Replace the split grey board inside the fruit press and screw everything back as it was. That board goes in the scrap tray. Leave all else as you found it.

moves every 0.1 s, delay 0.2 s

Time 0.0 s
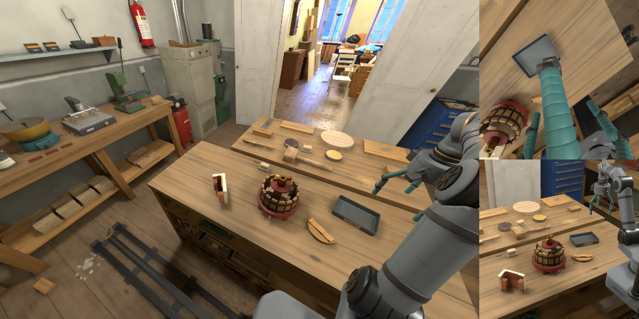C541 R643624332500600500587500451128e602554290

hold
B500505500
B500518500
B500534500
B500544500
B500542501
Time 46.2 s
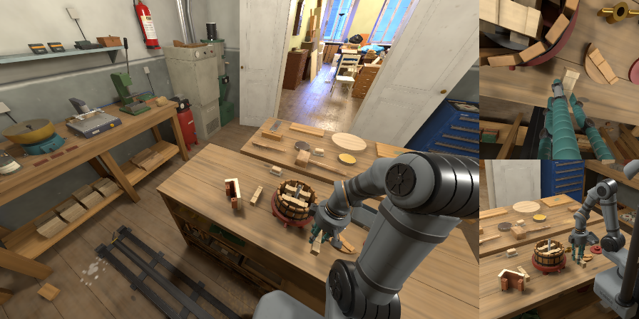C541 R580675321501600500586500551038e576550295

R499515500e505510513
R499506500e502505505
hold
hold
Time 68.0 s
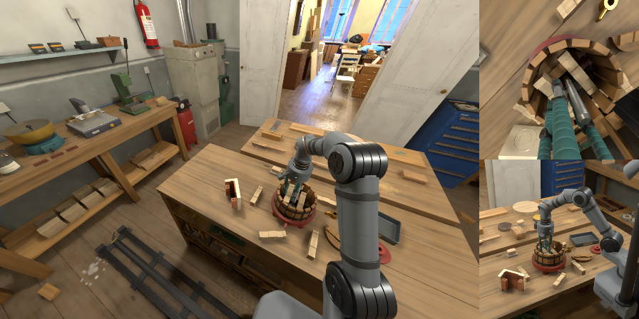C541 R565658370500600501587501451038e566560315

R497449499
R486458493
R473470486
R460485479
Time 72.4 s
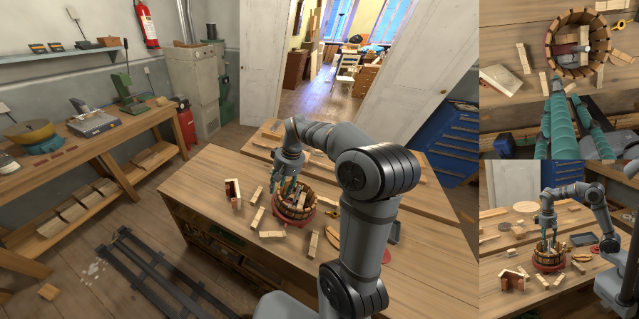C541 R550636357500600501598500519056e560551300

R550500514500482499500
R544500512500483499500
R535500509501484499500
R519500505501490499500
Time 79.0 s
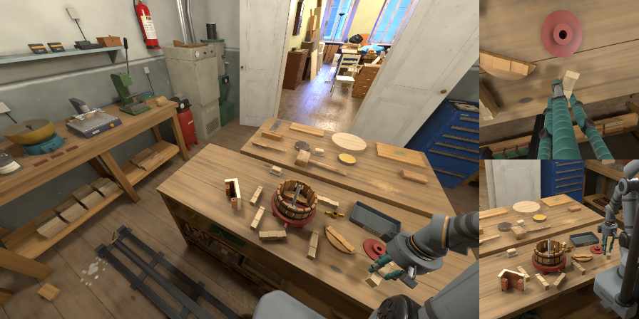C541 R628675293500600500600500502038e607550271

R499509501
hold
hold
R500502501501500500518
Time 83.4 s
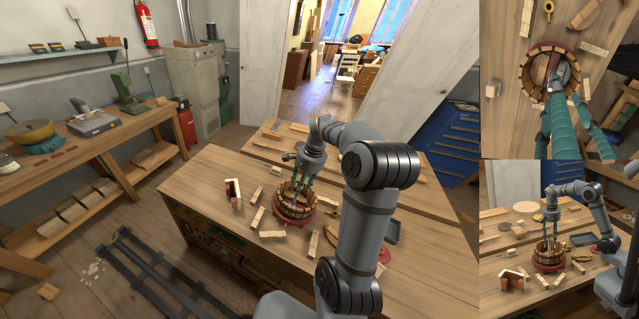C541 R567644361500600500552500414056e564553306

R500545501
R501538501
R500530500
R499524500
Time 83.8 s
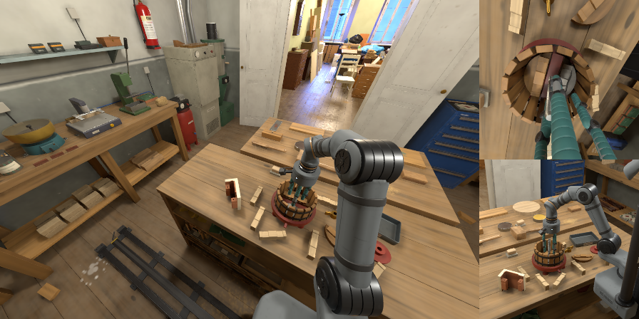C541 R567664362500600500552500414056e564557313

R499519499
R499511499
R500504500500499500500
hold
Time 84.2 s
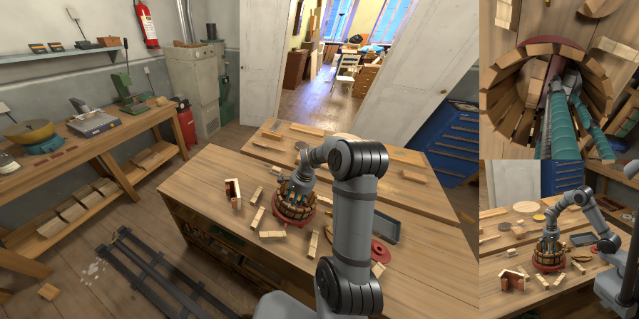C541 R567673361500600500551501414056e564560317

R501499500500500500460
R500500500500500500460
R500500500500500500460
R500500500500500500460
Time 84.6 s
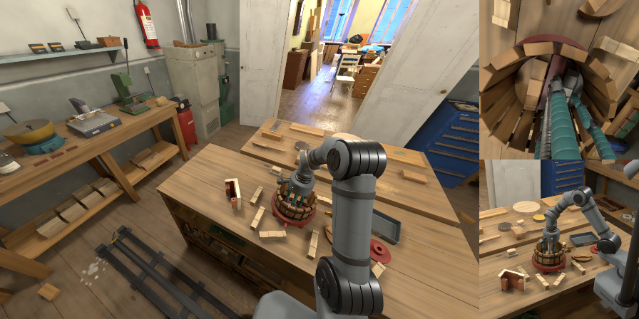C541 R567674361500600500552501415053e564560317

R500500501501500500460
R501500502501500499490
R501500502500500499490
R501500502500499500490
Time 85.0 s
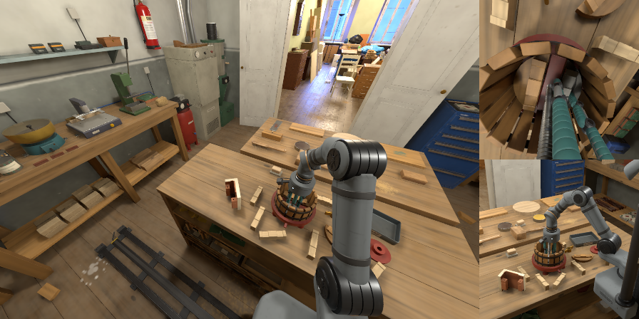C541 R567674361499600500551501414039e564560317

hold
hold
hold
hold
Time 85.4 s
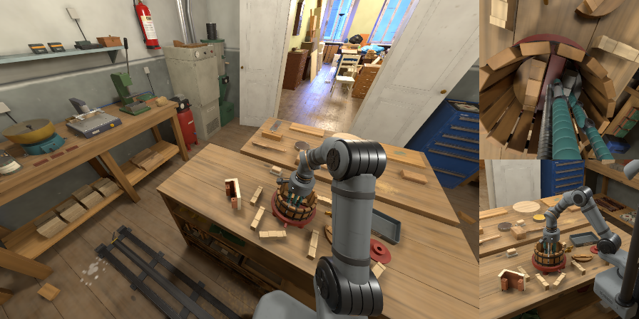C541 R567674361500600500551500414038e564560317

R501485502
R501469502
R502454501
R500448499
R500446499
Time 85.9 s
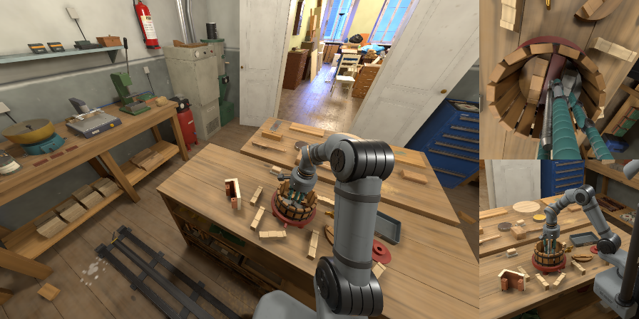C541 R567665361500600500552501415038e564558314

R500447500
R500446500500501500500
R502448499500502500500
R517460497499502500500
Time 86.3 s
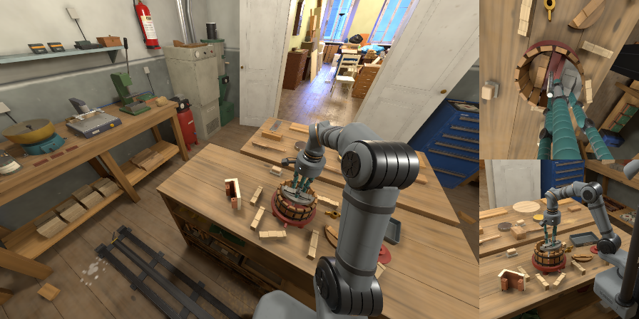C541 R567639361500600501552501415038e564552303

R534475496499502500500
R548488496499503500500
R554496495500503500500
R553500494500502500500
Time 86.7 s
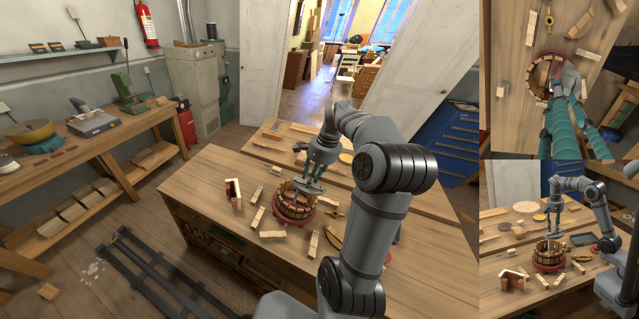C541 R577627360500600501550501413038e567551301

R553500494500502500500
R553500494500502499500
R554500494500502499500
R553500494500502499500
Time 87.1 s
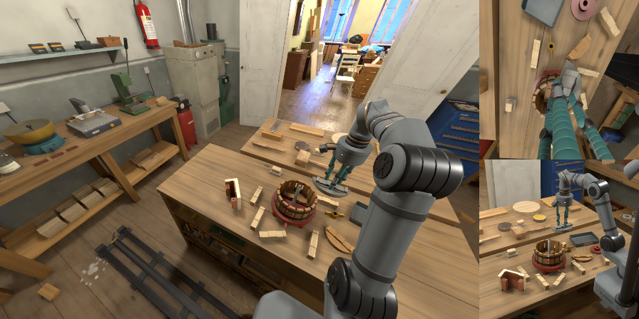C541 R602627357499600500546501411038e581553301

R553500494500503500500
R553500494500503500500
R554500494
R553500495501502499500
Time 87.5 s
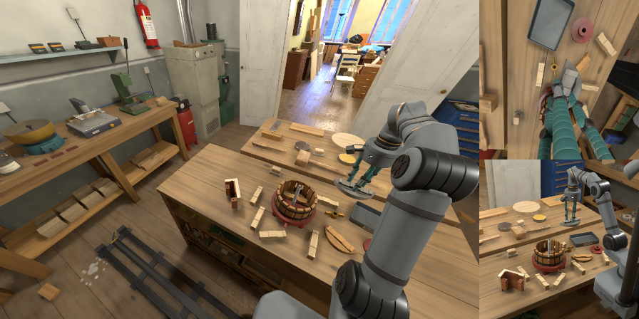C541 R625627354499600500543500410038e595559304

R552502494501503499500
R548507490
R544513487500502500500
R539522488500503500500
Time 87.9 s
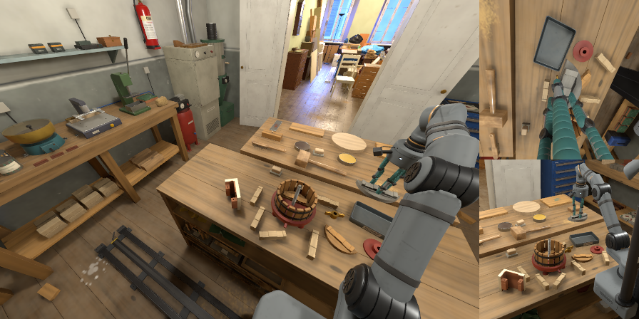C541 R647629350500600501540501409038e610568306

R534533492
R528542498500502499500
R522548503500502499500
R516551508501502499500
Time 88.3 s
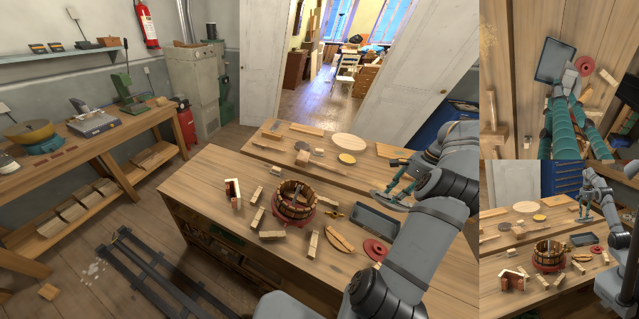C541 R662642346499600500537500407038e621577306

R511551510501502499500
R506545507501503499500
R501536504
R499519502
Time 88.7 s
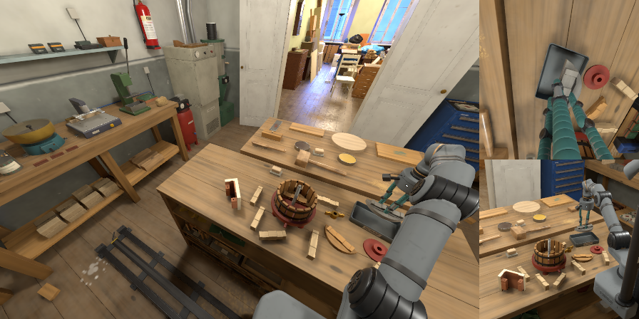C541 R667664349499600500534500406038e624585309

R499506501
R499499500500501500500
hold
hold
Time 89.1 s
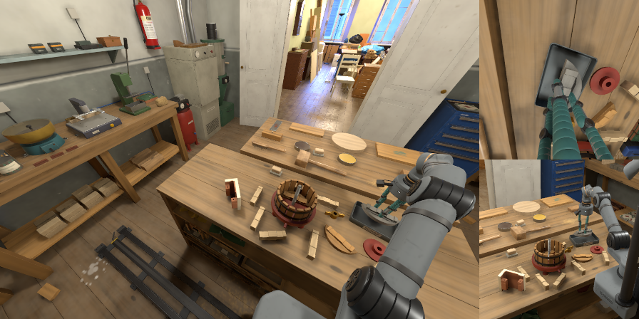C541 R667669349500600501533501406038e624585309

R500511500
R501521499
R501526499
R501524500
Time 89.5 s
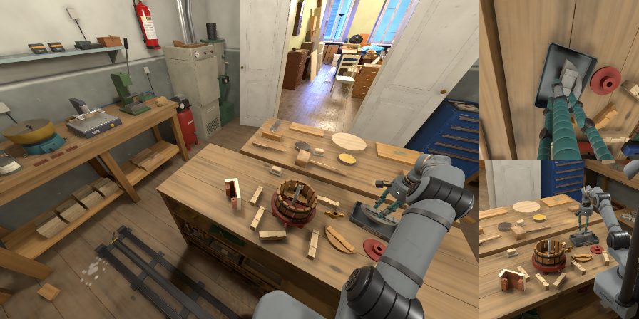C541 R667673349500600500533501405038e625587310

R500520500
R500514500
R500507500
hold
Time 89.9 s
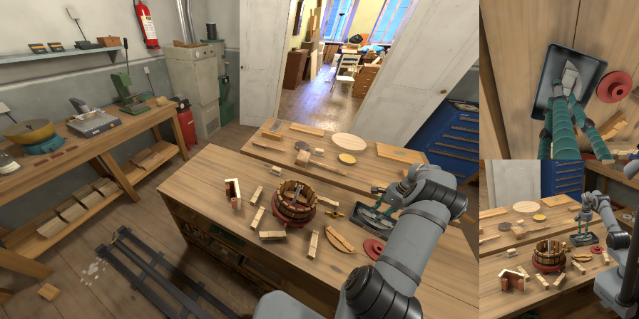C541 R667682349500600501532501405038e626590311

hold
hold
R499499500499500500518
hold
R500499500
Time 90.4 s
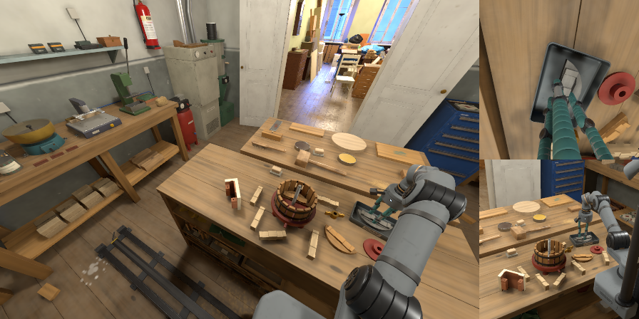C541 R667683349500600500533500405039e626591311

hold
hold
hold
R499498500
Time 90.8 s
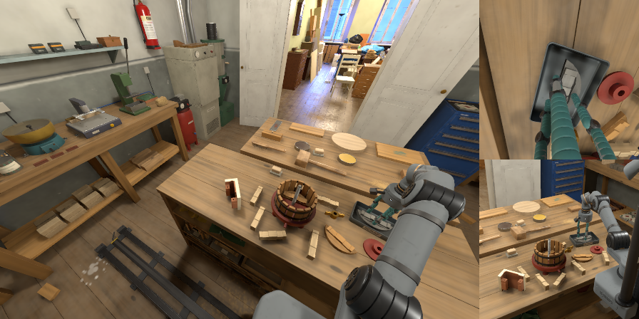C541 R667682349500600500533500405056e626591311

R499486500500501500500
R496472499500502500500
R485464493500504500500
R472466487500505500500
R461478483500506500500
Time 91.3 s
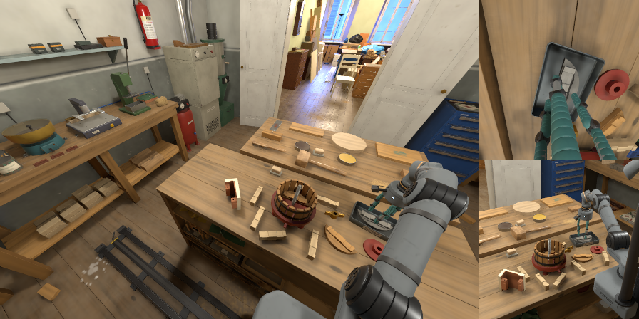C541 R667676349500600500531500405056e624587310

R454491481500506500500
R451499479499506501500
R451500479499506501500
R451500478499506501500e470474486
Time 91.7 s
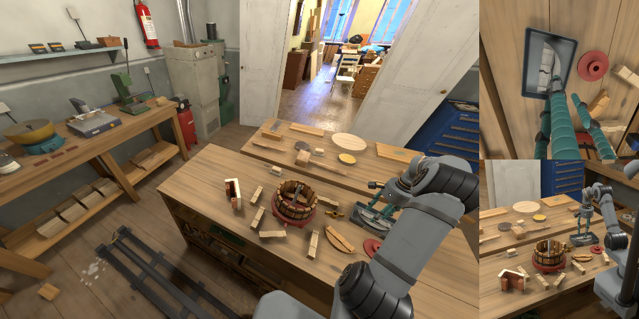C541 R649667341501600501522501403056e608565303

R451501478499506501500
R452505479499506501500
R454511481499506501500
R466519486499506501500
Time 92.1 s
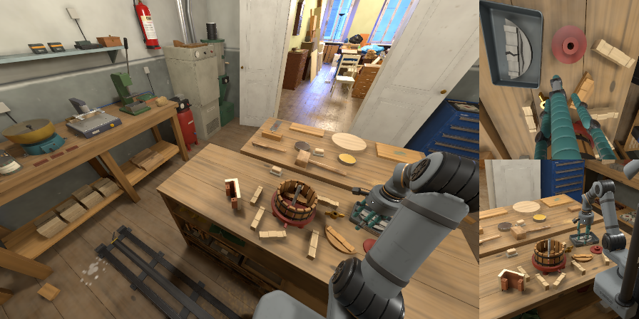C541 R628667332501600501513501401056e594555298

R481525491499505501500
R493518496499503501500
R498506499
hold
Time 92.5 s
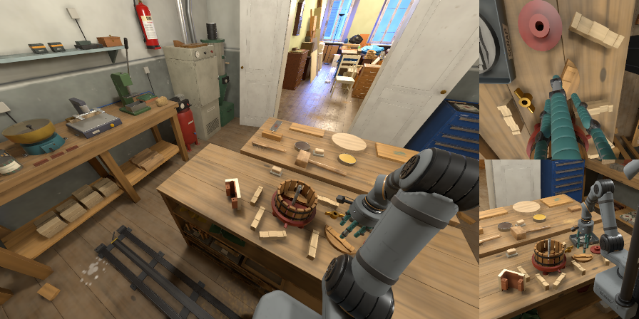C541 R616674327501600501506501400056e591555299

hold
R499508500
R497516499
R497520498
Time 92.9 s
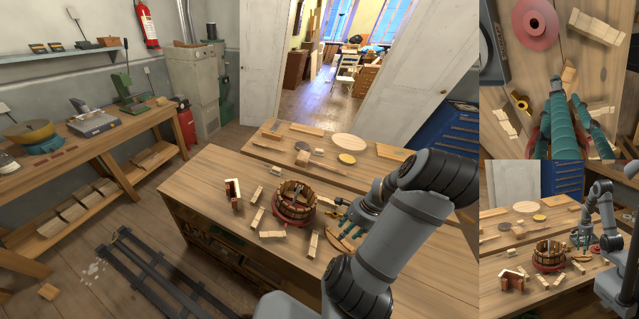C541 R616676327500600500505500400056e592556300

R498518499
R499511500
hold
hold
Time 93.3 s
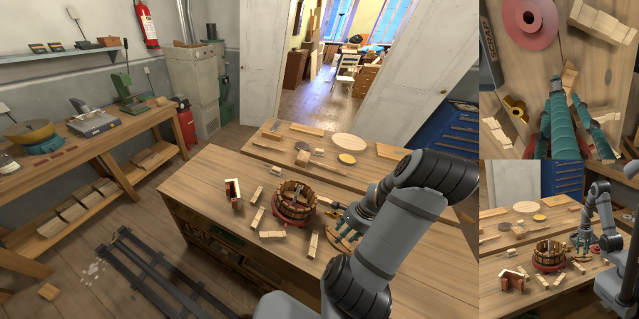C541 R614684327500600500505500400056e594559304

R500500500500500500460
R500500500500500500460
R501500500500500500460
R501500500500500500460
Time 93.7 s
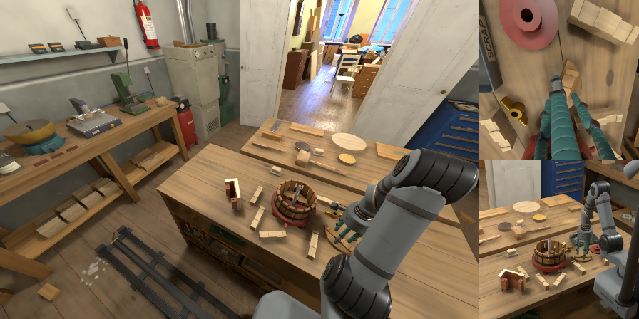C541 R614684327500600500505500400054e594559304

R500500500500500500460
R500500500500500500490
R500500500500500500490
R500500500500500500490
